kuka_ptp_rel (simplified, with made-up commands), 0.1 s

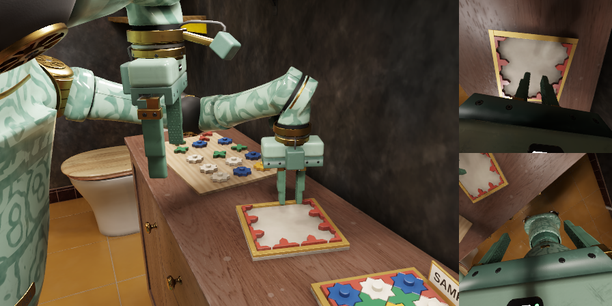R joints 136 13 -89 105 -96 110 -123, 412 3 1000, 0 0 -100, 0 -100 0, 110. L joints 83 31 -54 87 121 -141 13, 602 208 820, 1 0 -100, 100 5 1, 22. Torso joints 167. Base. Camera 515 -450 1169, -4 93 -36, 100 4 -3

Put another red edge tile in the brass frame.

L: PTP_REL {A1 -1.47, A2 3.90, A3 1.25, A4 2.91, A5 1.12, A6 0.05, A7 -3.09}
